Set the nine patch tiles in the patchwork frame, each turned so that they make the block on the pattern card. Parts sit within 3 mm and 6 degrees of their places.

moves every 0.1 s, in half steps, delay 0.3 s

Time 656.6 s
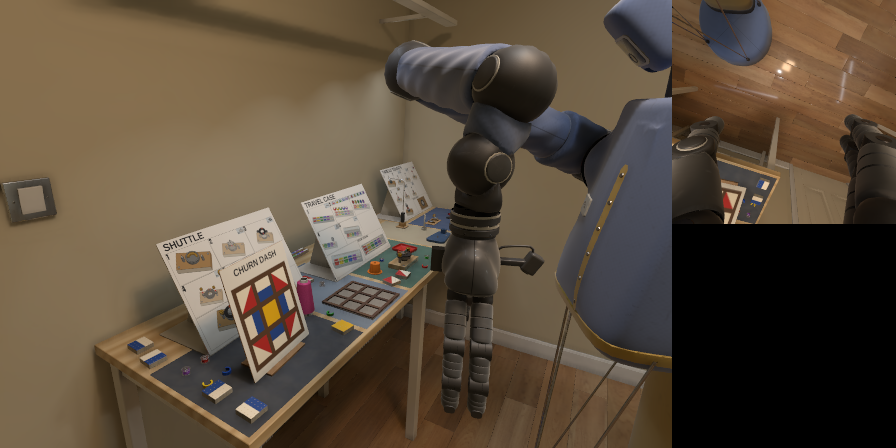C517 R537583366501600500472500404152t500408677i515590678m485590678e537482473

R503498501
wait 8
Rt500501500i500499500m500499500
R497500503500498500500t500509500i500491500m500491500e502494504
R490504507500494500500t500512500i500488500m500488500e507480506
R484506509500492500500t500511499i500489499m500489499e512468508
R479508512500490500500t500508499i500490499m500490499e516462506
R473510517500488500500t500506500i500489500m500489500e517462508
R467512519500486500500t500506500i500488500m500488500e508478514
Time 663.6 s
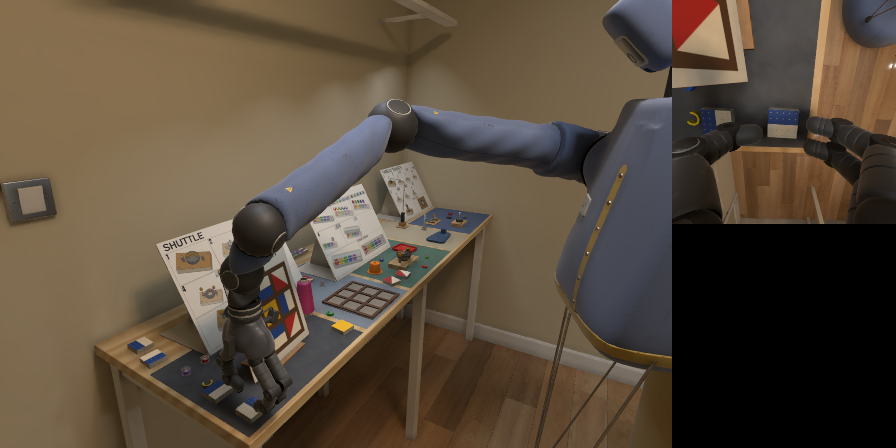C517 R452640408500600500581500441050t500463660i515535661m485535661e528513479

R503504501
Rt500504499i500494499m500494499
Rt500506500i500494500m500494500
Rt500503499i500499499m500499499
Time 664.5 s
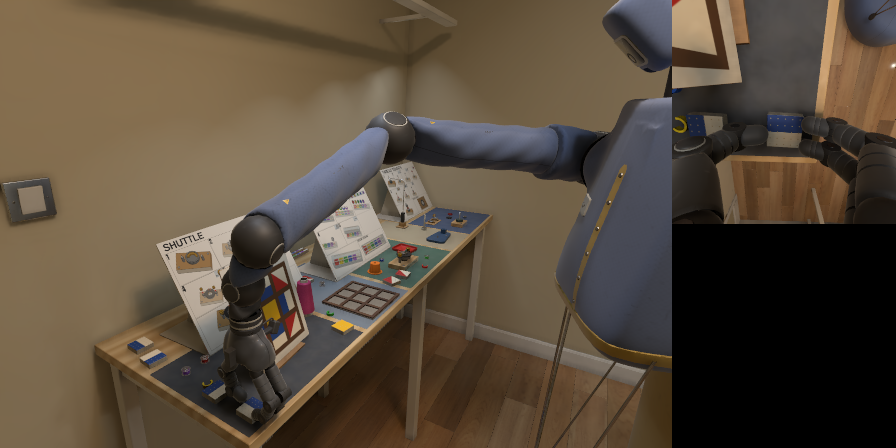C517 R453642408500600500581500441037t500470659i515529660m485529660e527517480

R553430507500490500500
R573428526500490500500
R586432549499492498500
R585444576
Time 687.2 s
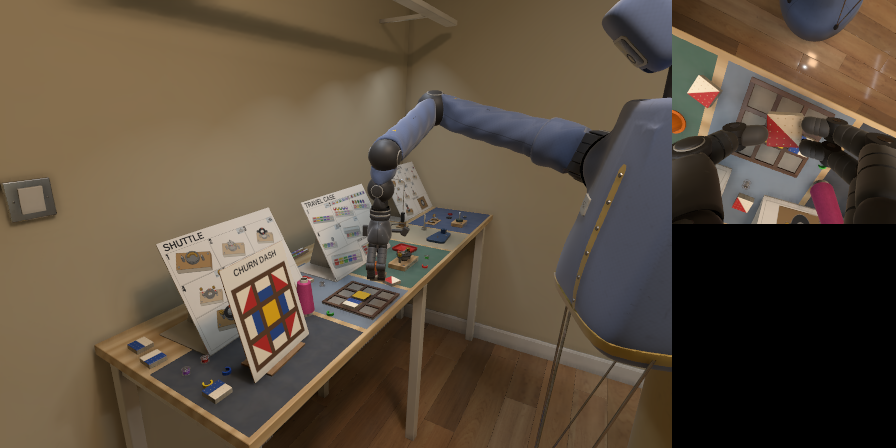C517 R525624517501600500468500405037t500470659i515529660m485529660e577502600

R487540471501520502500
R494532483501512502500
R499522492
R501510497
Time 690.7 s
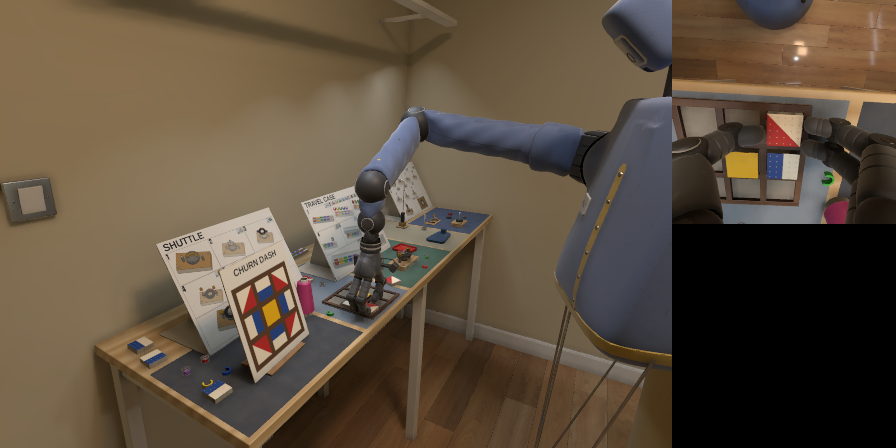C517 R518641507500600500443500418044t500466658i515533660m485533660e567513593

R466436546500538500500t500497502e527434507
R460446551500544500500i500502501e525446506
R459454554500548500500t500499501i500501501e523474512
R457462555501548502500
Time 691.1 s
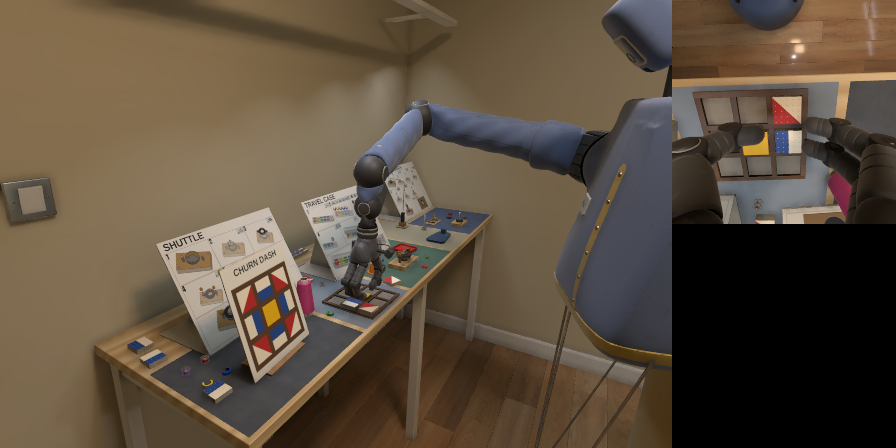C517 R514629513500600500431500428047t500465659i515534660m485534661e572503596

R458466557501546502500e514488507
R459466556503548501500e512464497
R458464552503548501500e509468496
R458466552501546502500e507488501
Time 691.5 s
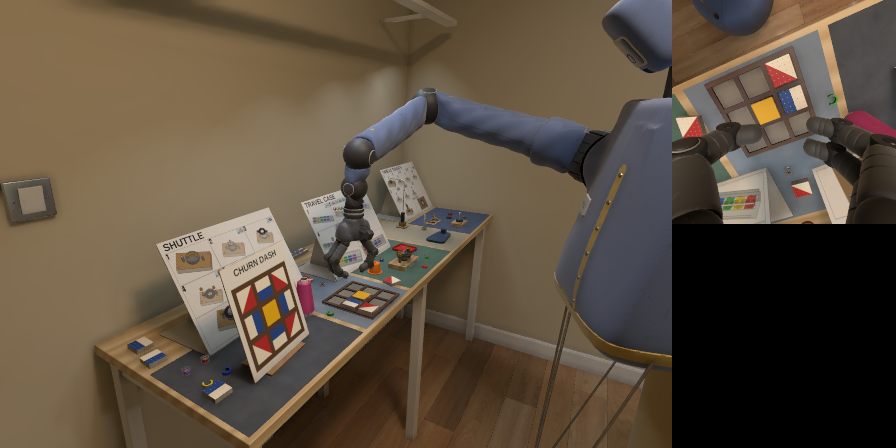C517 R505620525499600500410499457050t500463660i515536662m485535661e576498598

R457470555501546502500
R457472555503546501500
R454472554503546501500
R451472553501546502500
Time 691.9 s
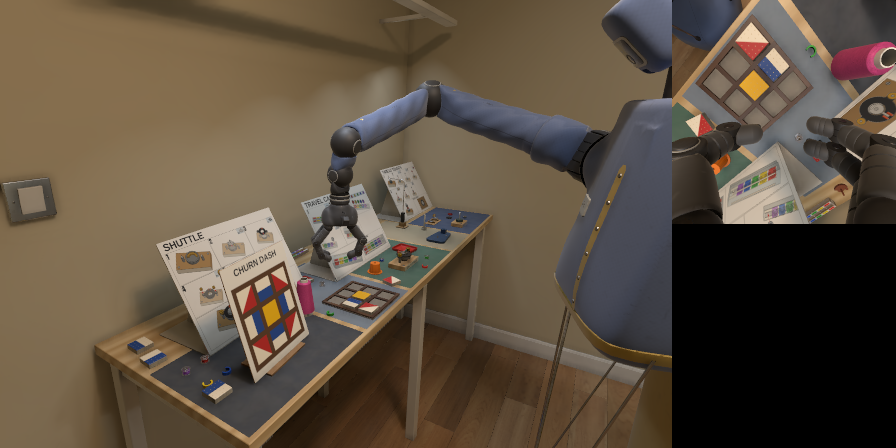C517 R495613538499600501400499493050t500463660i515536662m485535661e578493598

R448476550500546500500e484496485
R447480548502544499500e478476471
R444484541501538502500e473484469
R444490532501532502500e471506474
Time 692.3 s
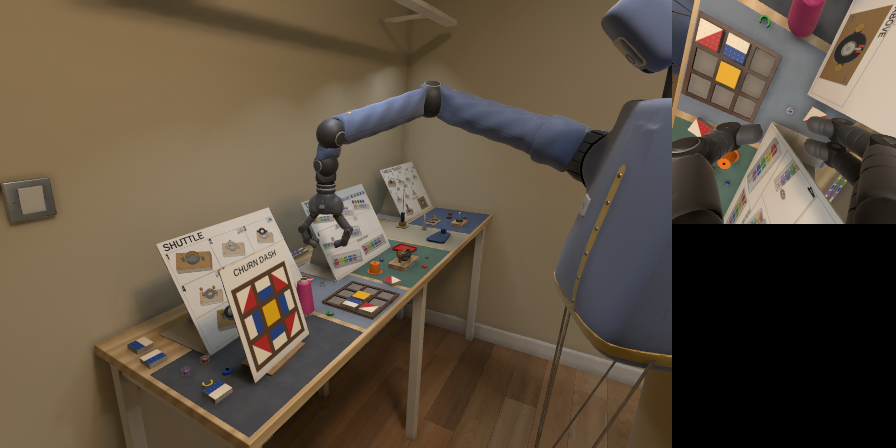C517 R484607550500600501404500529050t500463660i515536662m485535661e577492597

R451496527501526502500e468518477
R456500520499520503500e471518480
R466500513499514503500
R478500505501508502500
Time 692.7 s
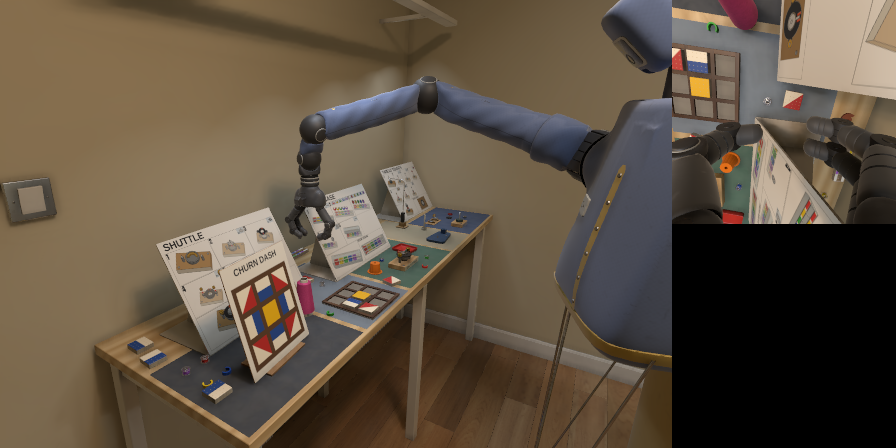C517 R471605559501600500416501555050t500463660i515536662m485535661e571491590

R492496501501504502500
R499496498
hold
hold
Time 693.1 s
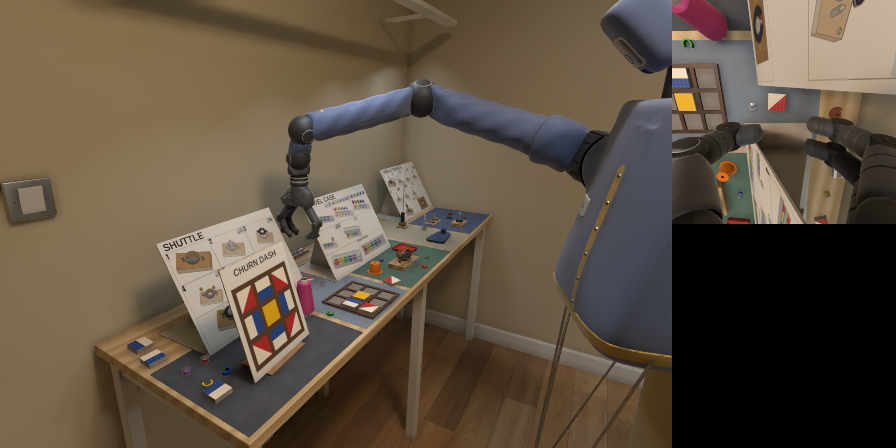C517 R464606562500600500422500563050t500463660i515536662m485535661e568493588

hold
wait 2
R506512493
R508532490
R514556487
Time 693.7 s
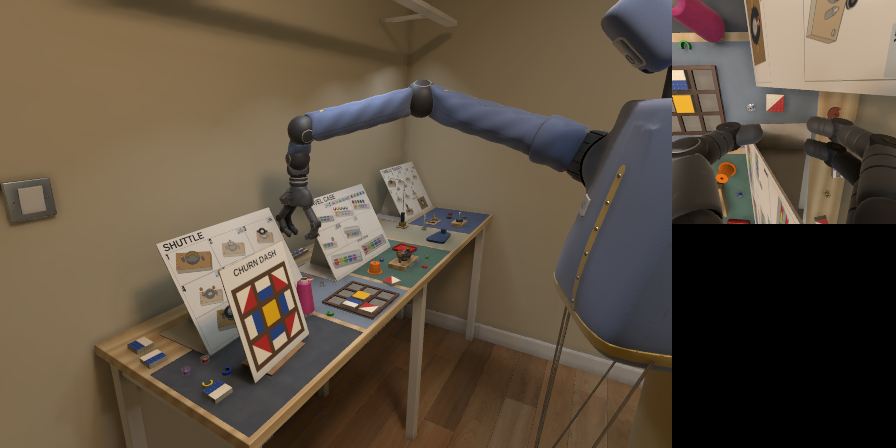C517 R464606562500600500422500563050t500463660i515536662m485535661e568493588

R517572484e490542507
R514576483
R511570486
R509560491
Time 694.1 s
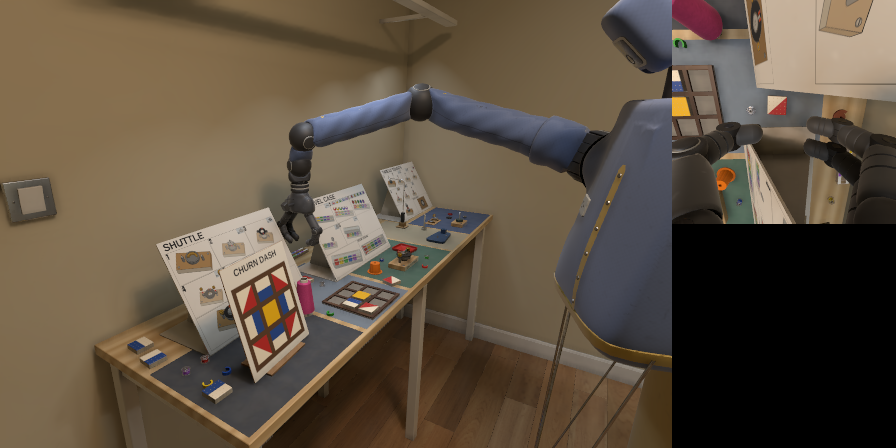C517 R467616560500600500422500563050t500463660i515536662m485535661e567499590

R506546493
R502532495e489522494
R503520497
R501506497
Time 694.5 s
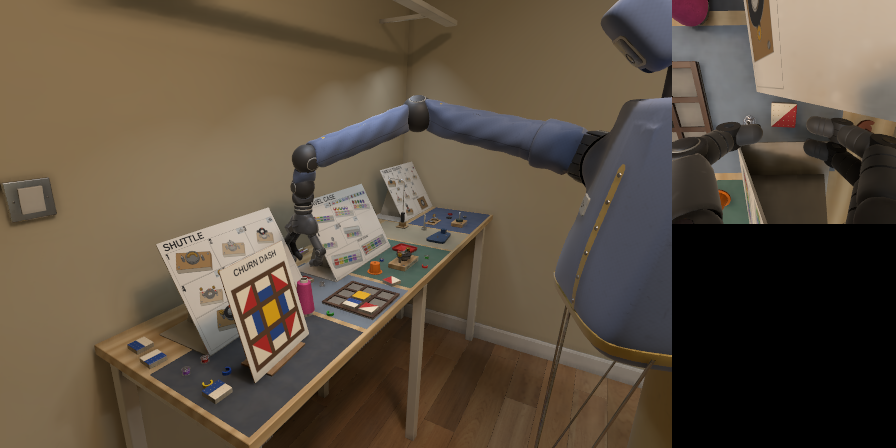C517 R468631558500600500422500563050t500463660i515536662m485535661e566507591

hold
hold
hold
hold
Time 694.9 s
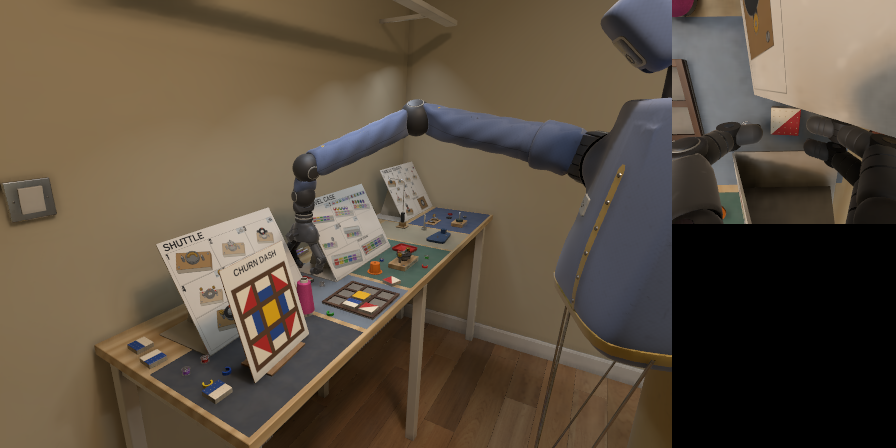C517 R468635558500600500422500563050t500463660i515536662m485535661e565508591

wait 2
R502506499
R500518500
R499526498
R499526498e490536498
R501522497e495540502
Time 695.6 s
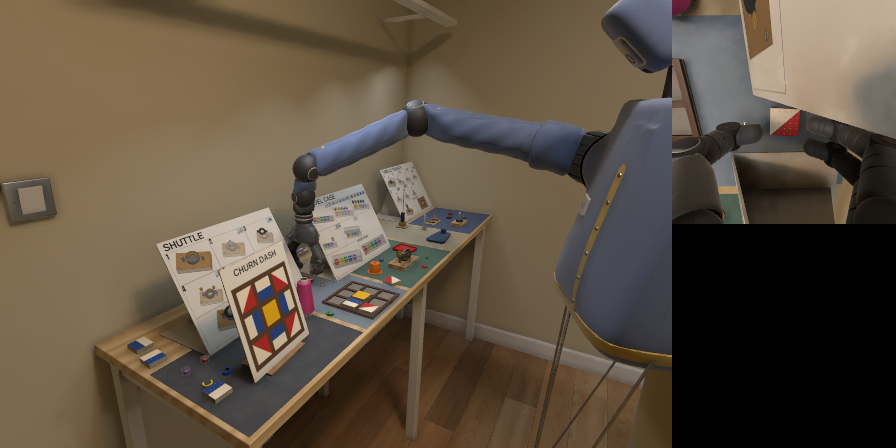C517 R468637558500600500422500563050t500463660i515536662m485535661e565510591

R501516497t500504498i500496498m500496499e497534503
R501508497t500505498i500495498m500495499e496524500
R501500497
Rt500503500i500495500m500495500
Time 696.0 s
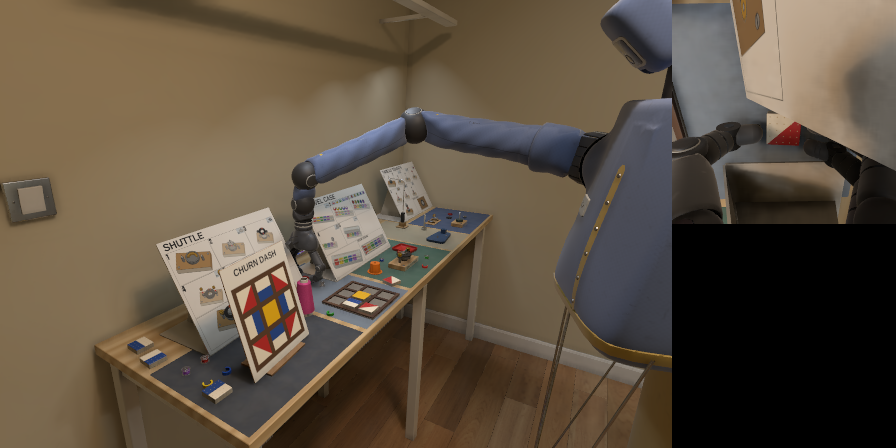C517 R468643558500600500422500563048t500464660i515535661m485535661e564516591

Rt500506500i500495500m500495500
R501498497t500505500i500495500m500495500
Rt500502499i500500499m500499499
R501496497t500503498i500498498m500498498
